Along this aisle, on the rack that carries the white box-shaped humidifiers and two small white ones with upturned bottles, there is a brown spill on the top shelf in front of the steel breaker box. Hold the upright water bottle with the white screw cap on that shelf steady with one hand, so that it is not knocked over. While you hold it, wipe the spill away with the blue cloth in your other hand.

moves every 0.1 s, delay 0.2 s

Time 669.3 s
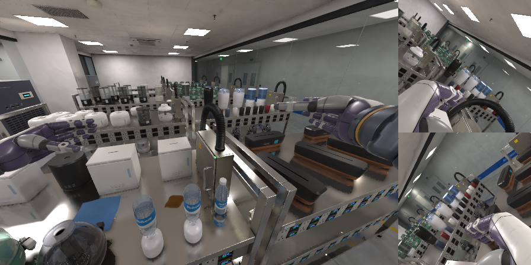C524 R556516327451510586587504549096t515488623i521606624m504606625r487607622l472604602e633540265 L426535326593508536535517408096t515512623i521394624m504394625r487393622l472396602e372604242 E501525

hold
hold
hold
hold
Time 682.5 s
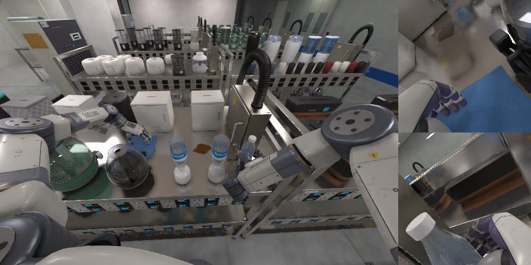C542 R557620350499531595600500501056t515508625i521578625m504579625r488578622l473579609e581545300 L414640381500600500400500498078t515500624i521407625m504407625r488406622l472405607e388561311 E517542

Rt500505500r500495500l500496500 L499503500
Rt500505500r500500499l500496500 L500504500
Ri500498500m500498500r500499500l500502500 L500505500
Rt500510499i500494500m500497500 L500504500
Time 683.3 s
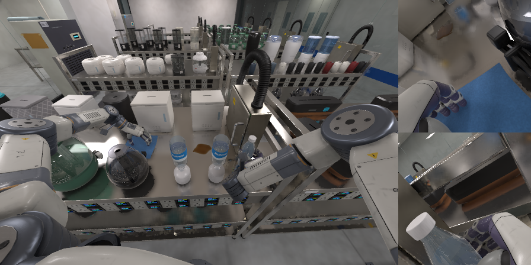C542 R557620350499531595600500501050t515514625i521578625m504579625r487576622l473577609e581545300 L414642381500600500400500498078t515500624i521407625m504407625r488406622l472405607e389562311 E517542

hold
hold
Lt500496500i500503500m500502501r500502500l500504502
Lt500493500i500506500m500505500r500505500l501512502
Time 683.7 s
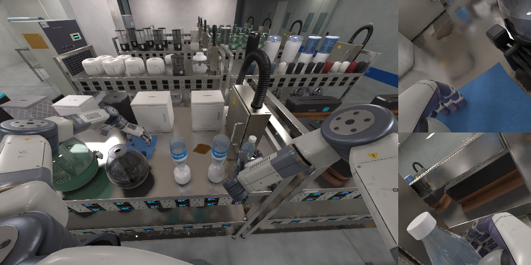C542 R557620351499531595600500501049t516514625i521578625m504578626r487575621l473574609e581545300 L414642382501600500400501498078t515500624i521407625m504408625r488406622l472405607e389562312 E517542

Li500506500r500505500l501511502
Lt500493500i500506500m500505500r500505500
Lt500494501i500506501m500505501r500505500l500505500
Lt500493501i500506501m500505501r500505500l500505500
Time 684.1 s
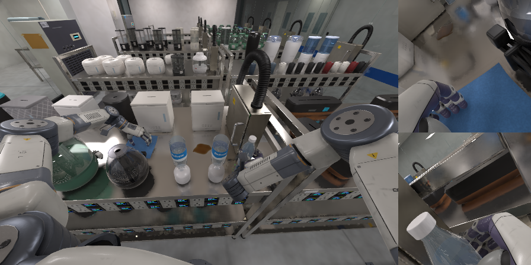C542 R557620350499531595600500501049t516514625i521578625m504578625r487575621l473574609e581545300 L414642382501600500400501498069t515495624i521412625m504411624r488411622l473416609e389562311 E517542

Li500506500m500505500r500505500l500505500
L498504499t500496500i500504500m500505500r500505500l500505500
Li500504500m500505500r500505500l500505500
Lt501496500i500505500m500505500r500505500l500505500
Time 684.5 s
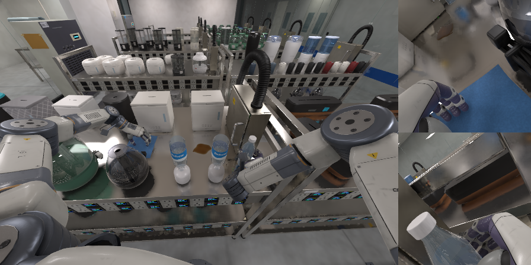C542 R557620351499531595600500501049t516514625i521578625m504578626r487575621l473574609e580545300 L414642382501600500400501498061t515491625i521416626m504415625r488416622l473421609e389562312 E517542

L499504500t501496500m500505500r500505500l500505500
Lt500496500i500505500m500505500r500505500l500505500
Lt500495500i500505500m500505500r500505500l500505500
Lt500495500i500505500m500505500r500505500l500505500
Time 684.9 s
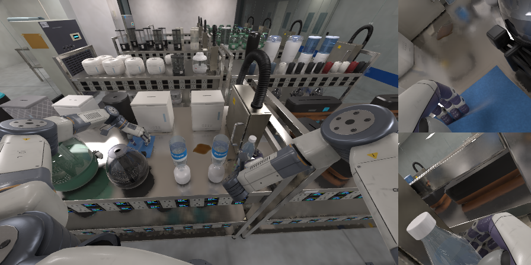C542 R557620350499531595600500501049t516514625i521578625m504578625r487575621l473574609e581545300 L414642382501600500400501498052t515488625i521421625m504422625r488423622l473428609e389562311 E517542

Lt500495500i500505500m500505500r500505500l500505500
Lt501495500i500505500m500504500r500505500l500505500
Lt501495500i500505500m500504500r500505500l500505500
Lt500494500i500505500m500504500r500505500l500505500
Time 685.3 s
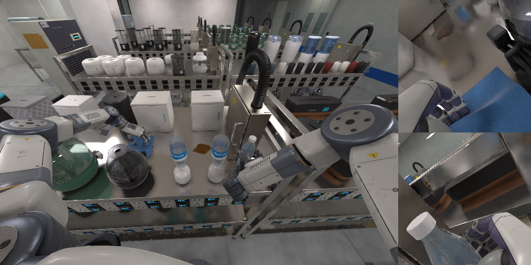C542 R557620350499531595600500501049t516514625i521578625m504578625r487575621l473574609e581545300 L414642382501600500400501498042t514483625i521425625m504428625r488429622l473434609e389562311 E517542

Lt500494500i500505500m500504500r500505500l500505500
L498503500t500494500i500505500m500504500r500505500l500505500
Lt500494500i500505500m500504500r500505500l500505500
L498504500t500494500i500505500m500504500r500505500l500505500
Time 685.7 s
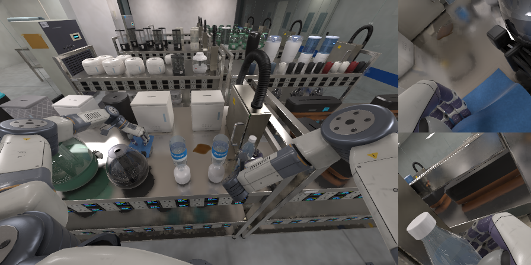C542 R557620350499531595600500501049t516514625i521578625m504578625r487575621l473574609e581545300 L414642382500600500400500498033t515479625i521429625m504432625r488434622l472439609e389562311 E517542

Lt500494500i500505500m500504500r500505500l500505500
Lt500493500i500505500m500505500r500505500l500505500
Lt501493500i500505500m500505500r500505500l500505500
Lt501493500i500506500m500505500r500505500l500504500
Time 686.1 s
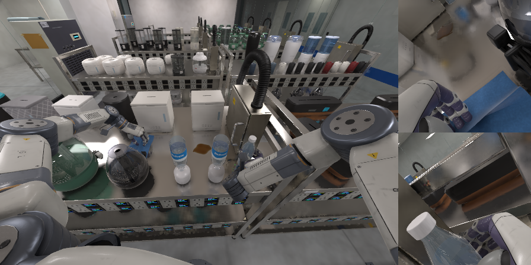C542 R557620350499531595600500501049t516514625i521578625m504578625r487575621l473574609e581545300 L414642382500600500400500498023t514473625i521434626m504437625r488440622l472445609e389562311 E517542

Lt501492499i500507499m500505500r500505500
Lt501492499i500507499m500505500r500505500
Lt500492499i500507499m500505500r500505500
Li500506500m500505500r500505500
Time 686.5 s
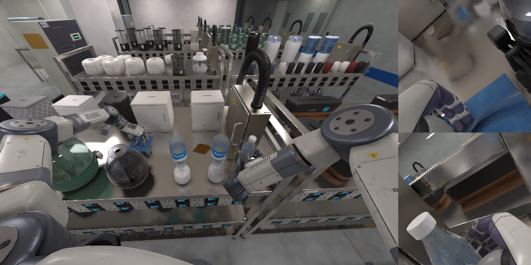C542 R557620350499531595600500501049t516514625i521578625m504578625r487575621l473574609e580545300 L414642382501600500400501498012t515467625i521439626m504442625r488446622l472451609e389562311 E517542

Lt501498500i500507500m500505500
L498504499t501498499i500508499m500506499
Li500509498m500506499
Lt501493498m500502499
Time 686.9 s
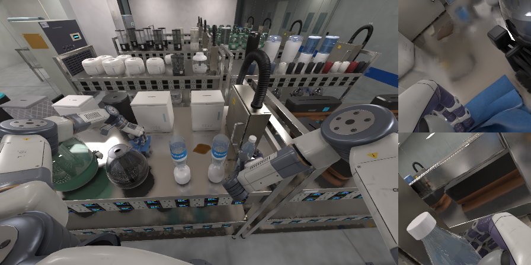C542 R557620350499531595600500501049t516514625i521578625m504578625r487575621l473574609e580545300 L414642382501600500400501498005t514465625i521443627m504447626r488452622l472451609e389562311 E517542

Lt503480494i499510496m500503498
Lt505467487i499515493m500506496
Lt506462482i498519491m500509495
hold
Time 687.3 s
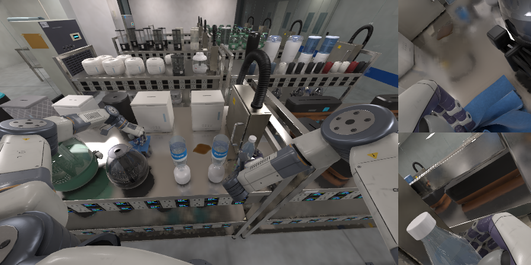C542 R557620350499531595600500501049t516514625i521578625m504578625r487575621l473574609e581545300 L414642382500600500400500498001t513464625i521448626m504449625r488453622l472451609e389562311 E517542

Li496518491
Rt500517498i499492499
L499504500
hold
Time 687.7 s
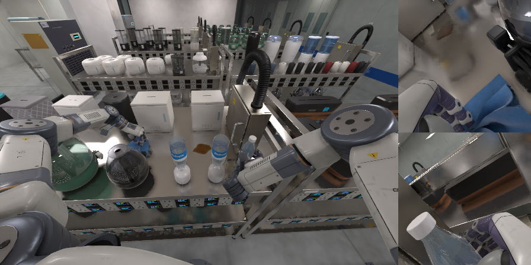C542 R557620350499531595600500501049t516514625i521578625m504578625r487575621l473574609e581545300 L414642382500600500400500498000t513462625i522448626m502448625r488452622l472451609e389562311 E517542

hold
hold
L501490500500501500500
L503477500501503500500
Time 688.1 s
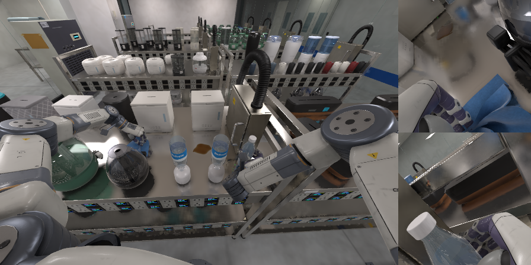C542 R557620350499531595600500501049t515514625i521578625m504578626r487575621l473574609e581545300 L414642382500600500400500498000t513462624i520447626m502448625r488452622l472451609e389562311 E517542

L507459500503505500500
L512448499504506499500
R500500500500500500500e500501500 L524445499505508499500e492479493
R500500500 L536454498504509499500e498482498
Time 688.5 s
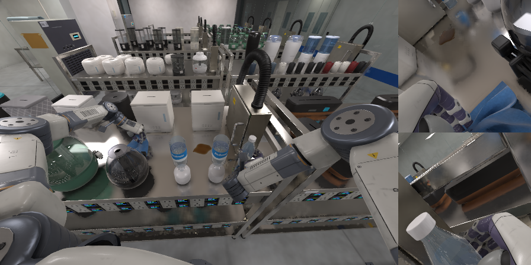C542 R557620350499531595600500501049t515514625i521578625m504578626r487575621l473574609e581545299 L415632381500600502400500502000t513462624i520447626m502447626r487452622l472451609e386557308 E517542

L550471499504509499500e504487503
L558486498504508499500e508495509
L562497498504507499500e512496512
L562500497504507498500e515498515
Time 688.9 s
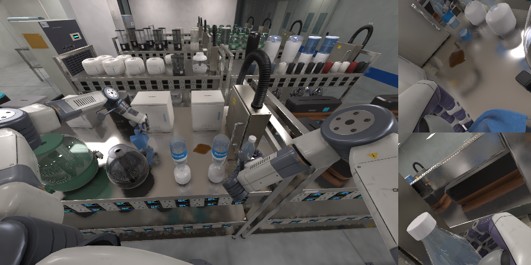C542 R557620351499531595600500501049t515514625i521578625m504578626r487575621l473574609e581546300 L427617381502600508401501512000t513462624i520447626m502447626r487452622l472451609e385552308 E517542

L563502497504507498500e518499517
L564502496504507498500e521501519
L563502497505507499500e523499519
L563503497505507499500e526499520
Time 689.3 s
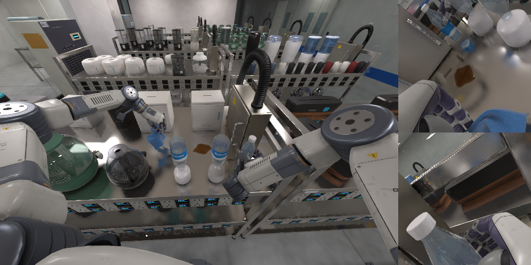C542 R557619350499531595600500501049t515514625i521578625m504578626r487575621l473574609e581545300 L450616381504599512402501521000t513462624i520447626m502447626r487452622l472451609e390551313 E517542

L563502497505508498500e530500522
L563502497504507498500e532501521
L563502497504507498500e535501521
L563503497504507499500e537501519
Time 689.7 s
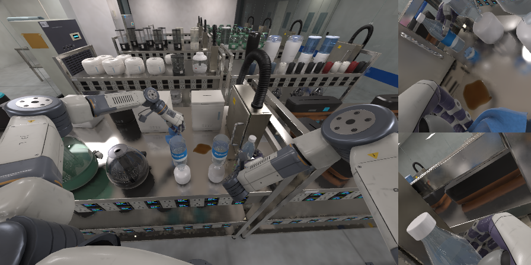C542 R557620350499531595600500501049t515514625i521578625m504578626r487575621l473574609e581546300 L477618380507598518405501531000t513462624i520447626m502447626r487452622l472451609e403551322 E517542

L563502497504507499500e541500519
L562503497505507499500e543503518
L561508497505507498500e543506515
L555516496504507498500e542511513
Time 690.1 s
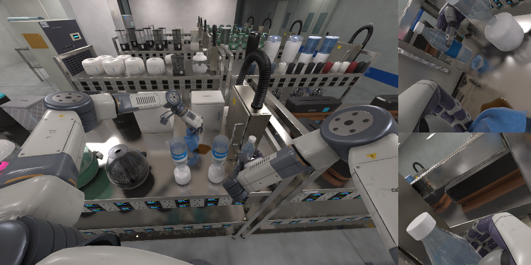C542 R557620350499531595600500501049t515514625i521578625m504578626r487575621l473574609e581546300 L497619379510597522408501539000t513462624i520447626m502447626r487452622l472451609e414552328 E517542

L535530497503506499500
L514539498
L497543499
L489539499501500499500
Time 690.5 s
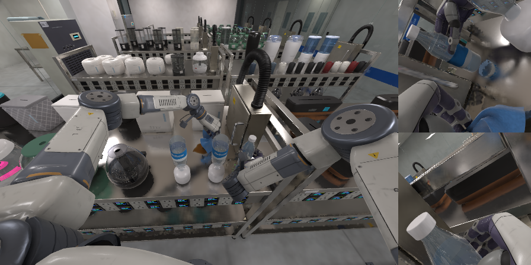C542 R556619350499531595600500501049t515514625i521578625m504578626r487575621l473574609e580545300 L518625379513596526412500547000t513462624i520447626m502447626r487452622l472451609e430557334 E517542

L488531499e496516498
L491523499
L496513500
L498507499
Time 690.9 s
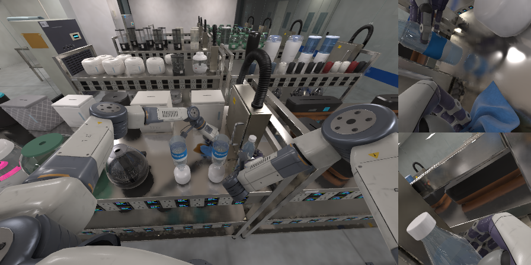C542 R557619350499531595600500501049t515514625i521578625m504578626r487575621l473574609e581545299 L516638378514595526412500548000t513462624i520447626m502447626r487452622l472451609e430564333 E517542

hold
hold
hold
L496504500
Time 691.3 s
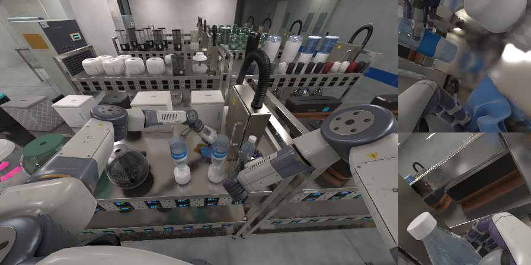C542 R556620351499531595600500501049t515514625i521578625m504578626r487575621l473574609e581546300 L515641379514595527412500548000t513462624i520447626m502447626r487452622l472451609e429565333 E517542

L493503500
R500500500 L486503500i499520491
L479503500
L470503501
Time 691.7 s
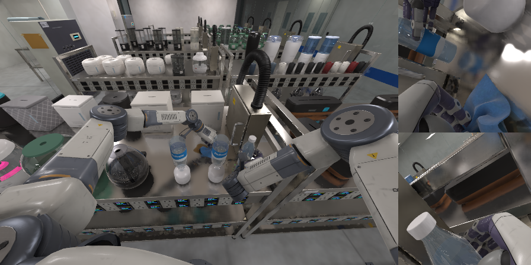C542 R556620351499531595600500501049t515514625i521578625m504578626r487575621l473574609e581546300 L514641379515595527412500548000t513461624i520447626m502447626r487452622l472451609e428565333 E517542

L463503501
L457502502
L455502501
L454503500500501500500
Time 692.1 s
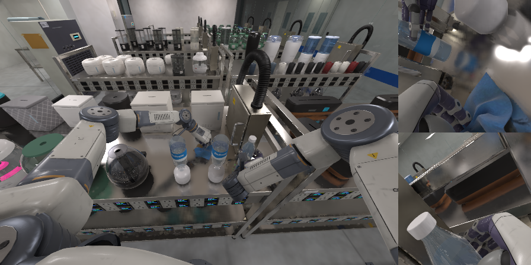C542 R557620350499531595600500501049t515514625i521578625m504578626r487575621l473574609e581545300 L503641379515595527412500548000t513462624i521447626m502447626r487452622l472451609e418565329 E517542

L455503499
L463503492
L478503482
L500503477
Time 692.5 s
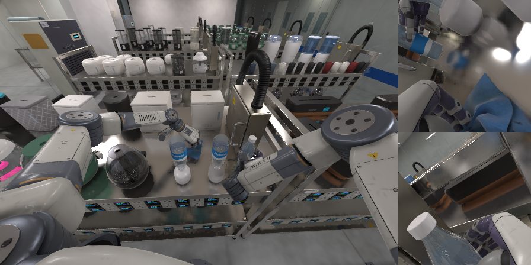C542 R557620350499531595600500501049t515514625i521578625m504578626r487575621l473574609e581545300 L487641378515595527412500548000t513462624i521447626m502447626r487452622l472451609e407566324 E517542

L521503483
L537503493
L544503500
L546503503
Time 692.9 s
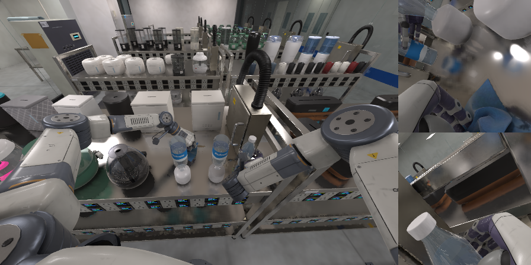C542 R557620350499531595600500501049t515514625i521578625m504578626r487575621l473574609e581546300 L487641372515595527412500548000t513462624i521448626m502447626r487451623l472451609e405565323 E517542

L545503503
L545503503
L544503502
L543503505
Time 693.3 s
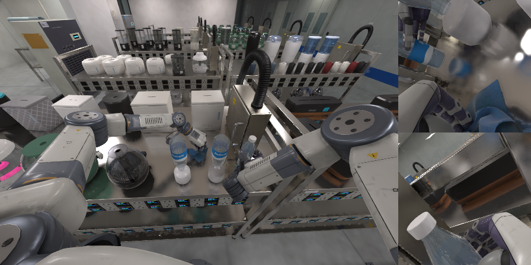C542 R557620350499531595600500501049t515514625i521578625m504578626r487575621l473574609e581546300 L503641373515595527412500548000t513462624i521448626m502447626r487451623l472451609e416567328 E517542

L541503510
L524503513
L496503510
L470503505
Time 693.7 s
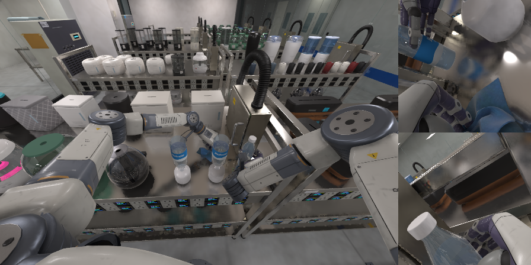C542 R557620350499531595600500501049t515514625i521578625m504578626r487575621l473574609e581546300 L518641375515595527412500548000t513462624i521448626m502447626r487451623l472451609e429569332 E517542

L456503501
L453503499
L454503498
L455503497
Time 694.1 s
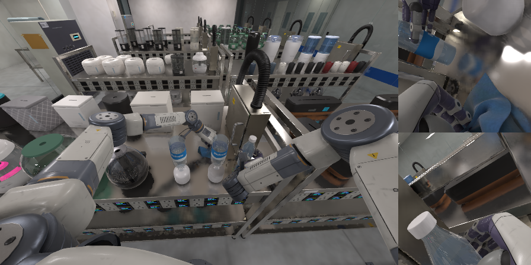C542 R556620350499531595600500501049t516514625i521578625m504578626r487575621l473574609e580545300 L512641377515595527412500548000t513462624i521447626m502447626r487451623l472451609e425570331 E517542

L455503497
L454503497
L454503497
L458503498
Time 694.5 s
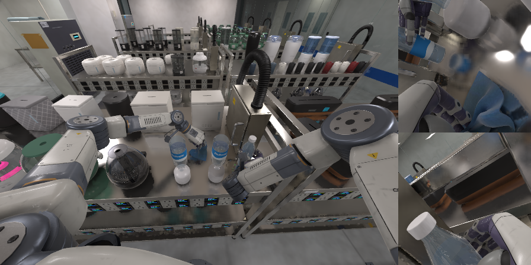C542 R556620350499531595600500501049t515514625i521578625m504578626r487575621l473574609e581545300 L496641376515595527412500548000t513462624i521447626m502447626r487451623l472451609e412570326 E517542

L464503498
L475503498
L486503499
hold
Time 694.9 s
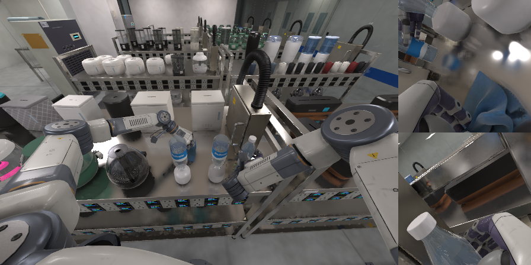C542 R557620350499531595600500501049t515514625i521578625m504578626r487575621l473574609e581545300 L481641375515595527412500548000t513462624i521447626m502447626r487451623l472451609e402570320 E517542

hold
hold
L495491501
L489479501499499501500
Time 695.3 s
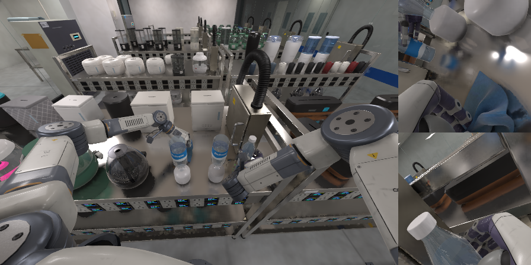C542 R557620350499531595600500501049t515514625i521578625m504578626r487575621l473574609e581546300 L478641375515595527412500548000t513462624i521447626m502447626r487451623l472451609e400570319 E517542

L482463502
L476454502499498501500
L468453504499498501500e480479487
L460460506498497501500e482481488
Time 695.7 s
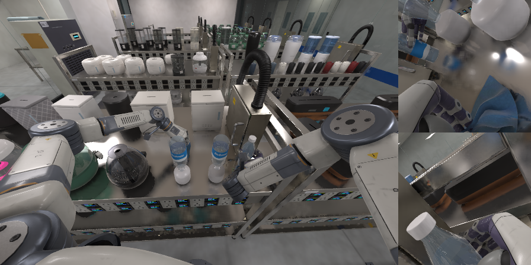C542 R557620350499531595600500501049t515514625i521578625m504578626r487575621l473574609e581545299 L474632375514595527412500547000t513462624i521447626m502447626r487452622l472451609e396565316 E517542

L452473507497497501500e481486484
L446484508498496501500e482493484
L442492509498496501500e484496485
L442497508498497501500e487497487
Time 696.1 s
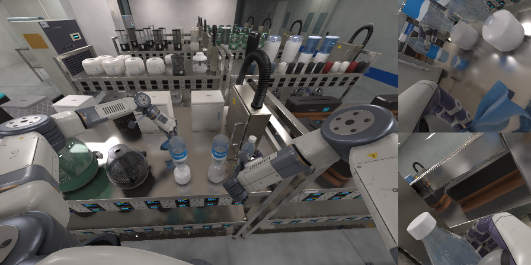C542 R557620350499531595600500501049t515514625i521578625m504578626r487575621l473574609e581546300 L460619377512596525410500544000t513462624i521447626m502447626r487452622l472451609e390561312 E517542

L441498509498497501500e490497490
Rt499517497m501493498r501498500 L442499509498497501500
L441499509498496501500
L442500508498496502500
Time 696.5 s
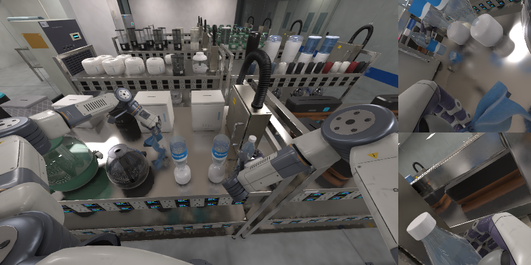C542 R557620350499531595600500501049t515514625i521578625m504578626r487575621l473574609e581545300 L439617379511597523409500540000t513462624i521447626m502447626r487452622l472451609e385559307 E517542

L443506508498496502500
L450515508
L467528506499498501500
L487539504e509511508
